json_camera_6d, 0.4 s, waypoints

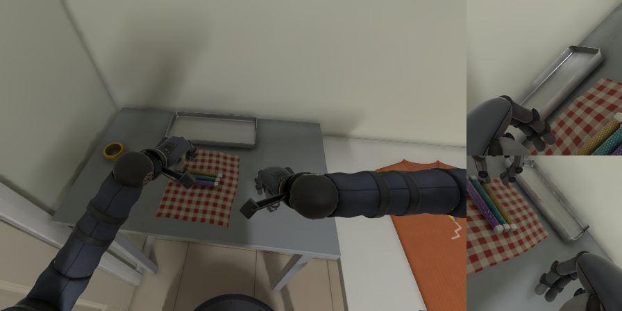R 85 108 578, 0 62 79, -28 -76 59, 34, tips 15 22 125, 23 71 125, 6 72 126, -10 40 66, -21 39 59. L -132 21 660, 6 41 91, -33 87 -37, 20, tips 15 -29 125, 24 -64 126, 7 -64 125, -10 -40 66, -22 -39 59. Base. Camera 583, 0 -62 -79
{"right": {"position": [0.085, 0.108, 0.578], "rotation": [-0.961, 0.217, -0.172, -0.276, -0.757, 0.592], "gripper": 0.034, "thumb": [0.015, 0.022, 0.125], "index": [0.023, 0.071, 0.125], "middle": [0.006, 0.072, 0.126], "ring": [-0.010, 0.040, 0.066], "little": [-0.021, 0.039, 0.059]}, "left": {"position": [-0.132, 0.021, 0.660], "rotation": [0.942, 0.276, -0.191, -0.329, 0.869, -0.369], "gripper": 0.020, "thumb": [0.015, -0.029, 0.125], "index": [0.024, -0.064, 0.126], "middle": [0.007, -0.064, 0.125], "ring": [-0.010, -0.040, 0.066], "little": [-0.022, -0.039, 0.059]}, "base": [0.000, 0.000, 0.000]}

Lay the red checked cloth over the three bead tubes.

{"right": {"position": [0.016, 0.014, 0.665], "rotation": [-0.961, 0.216, -0.172, -0.277, -0.757, 0.592], "gripper": 0.034, "thumb": [0.015, 0.022, 0.125], "index": [0.024, 0.071, 0.125], "middle": [0.006, 0.072, 0.126], "ring": [-0.010, 0.040, 0.066], "little": [-0.021, 0.039, 0.059]}, "left": {"position": [-0.154, -0.029, 0.703], "rotation": [0.828, 0.442, -0.345, -0.561, 0.648, -0.515], "gripper": 0.020, "thumb": [0.015, -0.029, 0.125], "index": [0.023, -0.065, 0.126], "middle": [0.007, -0.064, 0.125], "ring": [-0.010, -0.040, 0.066], "little": [-0.021, -0.039, 0.059]}, "base": [0.000, 0.000, 0.000]}
